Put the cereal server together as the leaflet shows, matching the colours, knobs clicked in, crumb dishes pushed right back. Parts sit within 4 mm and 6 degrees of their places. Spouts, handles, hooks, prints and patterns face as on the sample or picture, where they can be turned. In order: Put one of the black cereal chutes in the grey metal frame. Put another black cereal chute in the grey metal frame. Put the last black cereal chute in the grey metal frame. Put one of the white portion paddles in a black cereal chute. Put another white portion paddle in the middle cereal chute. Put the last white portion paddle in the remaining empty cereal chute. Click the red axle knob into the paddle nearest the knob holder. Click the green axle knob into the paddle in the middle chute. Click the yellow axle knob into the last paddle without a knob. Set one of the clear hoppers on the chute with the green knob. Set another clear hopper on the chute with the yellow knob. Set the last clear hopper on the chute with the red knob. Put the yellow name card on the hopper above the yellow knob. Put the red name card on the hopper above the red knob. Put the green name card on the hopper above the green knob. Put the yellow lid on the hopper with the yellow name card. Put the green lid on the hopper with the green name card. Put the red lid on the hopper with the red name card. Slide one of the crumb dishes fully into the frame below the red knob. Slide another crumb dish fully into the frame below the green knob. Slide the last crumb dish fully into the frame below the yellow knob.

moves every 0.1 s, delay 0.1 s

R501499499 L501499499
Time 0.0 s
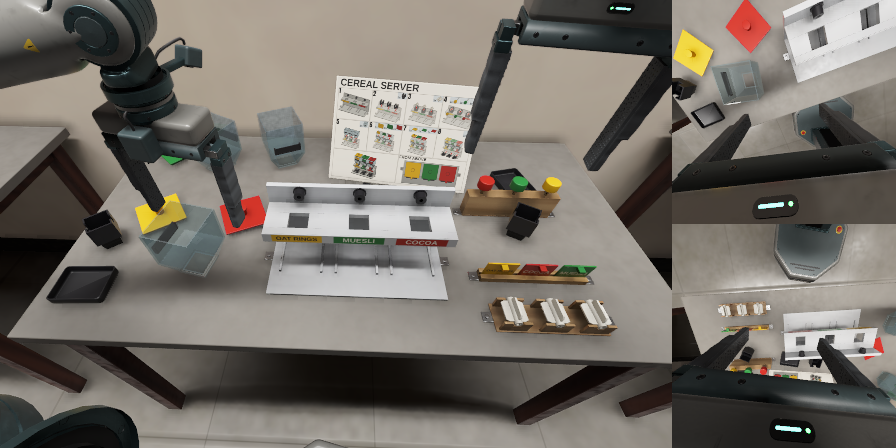C549 R559560332500600500403500524128e630514291 L446592337500600500597500476128e364540320

B499495506
B496482521
B493466538
R504499495 B491456550
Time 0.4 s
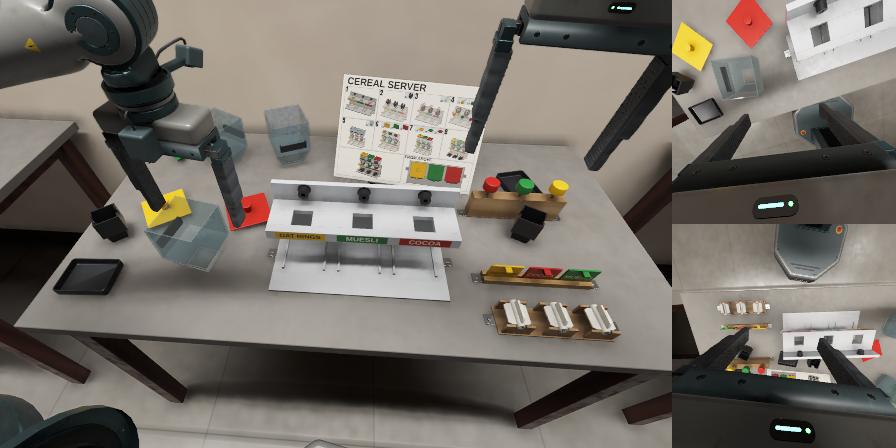C549 R559560331501600499403501524128e632514290 L447592336500600499597499476128e366540320

B490453552
B491459546
B494472532
hold
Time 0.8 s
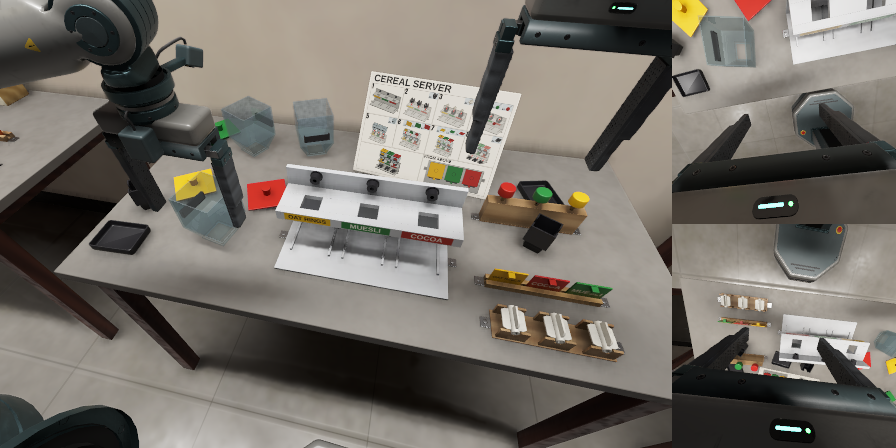C549 R558560332500600500403500524128e628515293 L445591338500600500597500476128e363540322

hold
hold
L498499498
hold
